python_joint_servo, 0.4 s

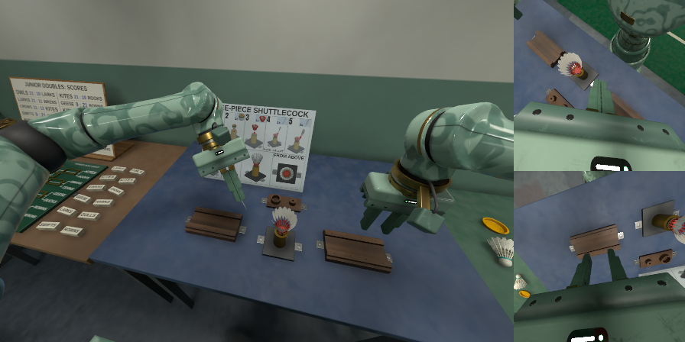R joints 104 49 -86 123 136 -116 -64, 400 -190 1029, -1 0 -100, 4 100 0, 30. L joints 99 44 -86 104 156 -99 -65, 406 108 1048, -39 -45 -80, -49 84 -24, 0. Torso joints 309. Base. Camera 160 16 1352, 73 15 -66, 20 -98 0
right.servo_j([1.807, 0.857, -1.501, 2.154, 2.382, -2.031, -1.113])
right.gripper.move(0.030)
left.servo_j([1.724, 0.765, -1.492, 1.811, 2.729, -1.727, -1.130])
left.gripper.move(0.000)
torso.move(0.309)
base.move(0.000, 0.000, 0.000)

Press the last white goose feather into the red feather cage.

right.servo_j([1.808, 0.855, -1.503, 2.152, 2.384, -2.034, -1.113])
left.servo_j([1.657, 0.570, -1.457, 1.677, 2.727, -1.787, -1.294])
